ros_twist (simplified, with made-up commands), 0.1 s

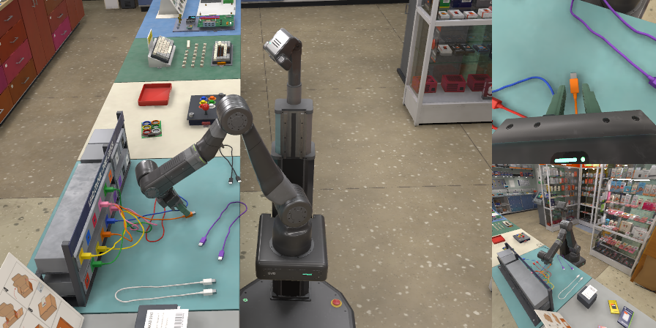R 74 -388 34, -26 43 -86, 86 51 0, 28. Base. Camera 1596 -13 1228, -83 -8 -54, -8 100 -3

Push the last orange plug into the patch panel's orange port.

twist: {linear: {x: -0.007, y: 0.026, z: -0.049}, angular: {x: 0.00, y: 0.00, z: 0.00}}
gripper: {position: 0.028}
cmd_vel: {linear: {x: 0.000, y: 0.000}, angular: {z: 0.00}}
